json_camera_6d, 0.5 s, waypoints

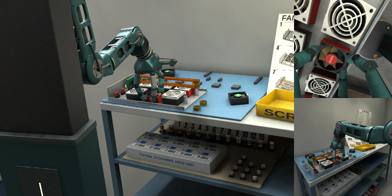R 14 -8 1523, 10 93 34, -62 33 -71, 50, tips 0 -61 152, 14 8 156, -20 12 156. Base. Camera 1444, -11 -93 -35
{"arm": {"position": [0.014, -0.008, 1.523], "rotation": [0.780, 0.139, -0.610, -0.618, 0.329, -0.714], "gripper": 0.050, "thumb": [0.000, -0.061, 0.152], "index": [0.014, 0.008, 0.156], "middle": [-0.020, 0.012, 0.156]}, "base": [0.000, 0.000, 0.000]}

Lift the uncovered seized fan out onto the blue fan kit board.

{"arm": {"position": [0.014, -0.014, 1.521], "rotation": [0.778, 0.140, -0.612, -0.619, 0.337, -0.710], "gripper": 0.035, "thumb": [0.000, -0.023, 0.146], "index": [-0.001, -0.001, 0.150], "middle": [-0.008, 0.004, 0.151]}, "base": [0.000, 0.000, 0.000]}
